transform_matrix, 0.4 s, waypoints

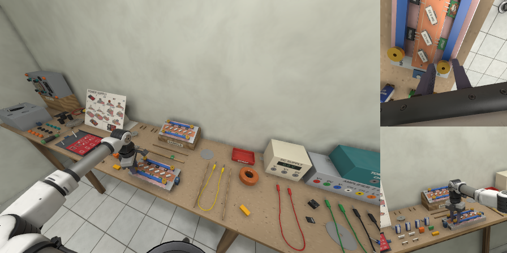R 727 157 57, 0 0 -100, -99 10 0, 32. Base. Camera 255 -22 636, 78 -21 -59, -25 -97 0
matrix: -0.102 -0.995 0.005 0.727 -0.995 0.102 0.001 0.157 -0.001 -0.005 -1.000 0.057; gripper: 0.032
base: 0.000 0.000 0.000

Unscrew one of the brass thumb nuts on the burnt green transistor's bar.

matrix: -0.829 -0.559 0.000 0.727 -0.559 0.829 0.003 0.157 -0.001 0.003 -1.000 0.058
